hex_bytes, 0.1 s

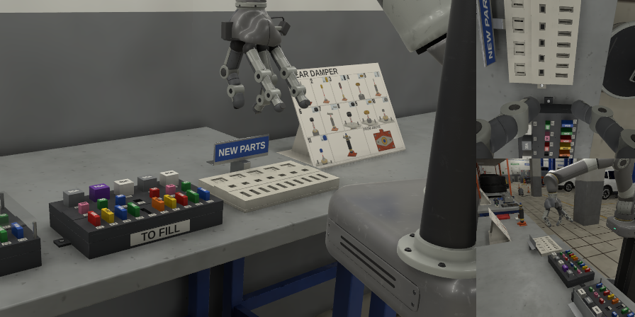R 30 243 1200, 2 100 -3, 62 -4 -78, 35, tips 0 -30 176, 30 124 157, 0 28 178, -30 123 158. Camera 1317, 1 29 96, 100 -4 0

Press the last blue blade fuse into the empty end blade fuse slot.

83A7ED7EE800800800C428008008008008008008008008008008097F2
